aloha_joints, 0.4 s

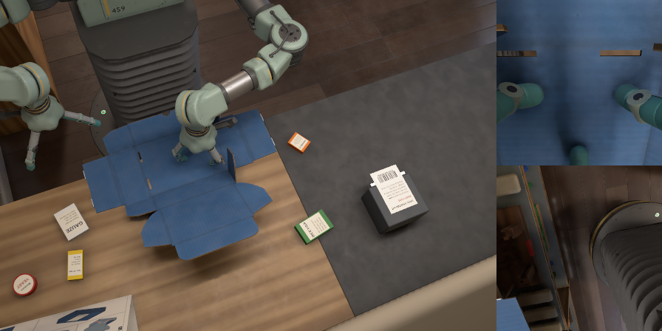R joints 106 65 -100 135 -117 113 73, 330 -300 902, -6 -5 -100, -76 64 1, 142, tips 0 -109 127, 94 54 130, -96 55 128. L joints 88 18 -88 94 -128 112 69, 496 35 858, 0 0 -100, 87 49 0, 68, tips 0 42 146, 36 -21 146, -36 -21 146. Torso joints 276. Base. Camera 1010 -113 2024, -34 20 -92, 37 93 6
[1.536, 0.307, -1.536, 1.639, -2.239, 1.950, 1.211, 0.48, 0.000, 0.042, 0.146, 0.036, -0.021, 0.146, -0.036, -0.021, 0.146, 1.844, 1.140, -1.749, 2.361, -2.050, 1.966, 1.266, 1.00, 0.000, -0.109, 0.127, 0.094, 0.054, 0.130, -0.096, 0.055, 0.128, 0.276, 0.000, 0.000, 0.000]

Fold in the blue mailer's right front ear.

[1.509, 0.306, -1.546, 1.628, -2.253, 1.927, 1.213, 0.48, 0.000, 0.042, 0.147, 0.037, -0.021, 0.146, -0.037, -0.021, 0.147, 1.690, 1.001, -1.773, 2.261, -2.071, 1.891, 1.342, 1.00, 0.000, -0.109, 0.126, 0.096, 0.055, 0.128, -0.096, 0.056, 0.128, 0.276, 0.000, 0.000, 0.000]
